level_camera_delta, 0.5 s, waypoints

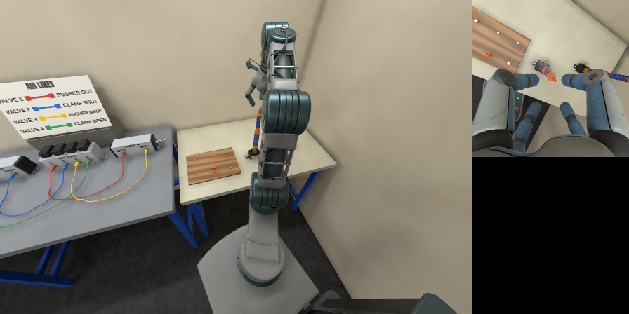R 118 360 655, 1 97 25, 100 0 -2, 60, tips 0 -40 157, 39 0 157, 0 39 158, -40 0 157. Base. Camera 742, 0 74 67, 100 0 0

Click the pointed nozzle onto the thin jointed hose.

R496488456544500499501t500500500i499500500m500500500r500500500 B500500500
